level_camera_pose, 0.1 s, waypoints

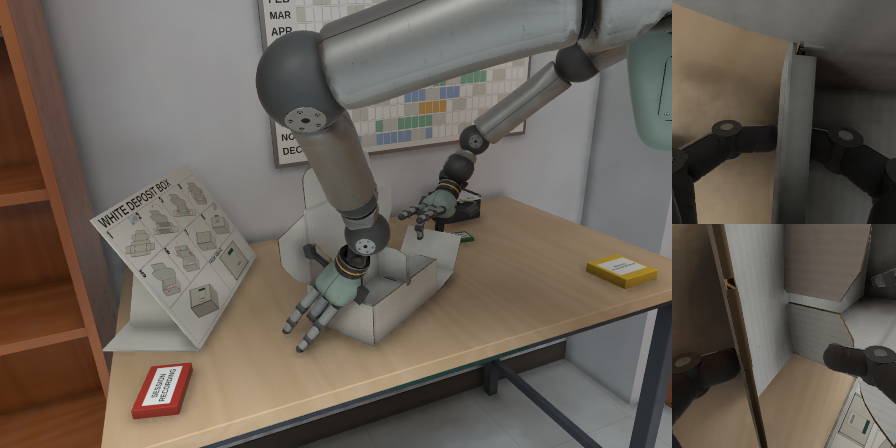R 182 447 1027, -49 63 -60, -40 -77 -49, 48, tips 0 -35 130, 23 103 129, 0 31 131, -23 103 129. L -53 492 804, -38 87 32, 63 -1 78, 4, tips 0 12 127, 23 -78 145, 0 -10 129, -23 -89 140. Base. Camera 511, -2 35 94, 100 6 0
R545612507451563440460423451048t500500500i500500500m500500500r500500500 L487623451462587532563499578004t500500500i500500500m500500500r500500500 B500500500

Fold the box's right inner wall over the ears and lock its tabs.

R545613506451563439460422451054t500497502i500501501m500502501r500501500 L487627450463587533563498577000t500487493m500522485
